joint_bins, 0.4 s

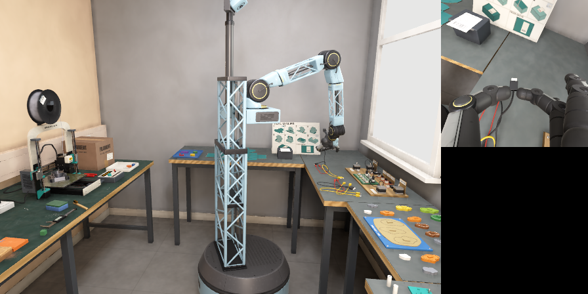R joints -1 63 3 108 95 46 -92, 679 236 134, 15 74 -65, 98 -4 18, 9, tips 0 -18 160, 30 106 171, 0 14 160, -30 93 177. Torso joints 738. Base. Camera -506 -1774 635, 19 96 -21, 98 -19 0

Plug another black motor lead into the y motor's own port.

127 123 124 126 112 129 150 0 128 134 124 128 122 131 128 119 121 128 128 128 128 128 128 128
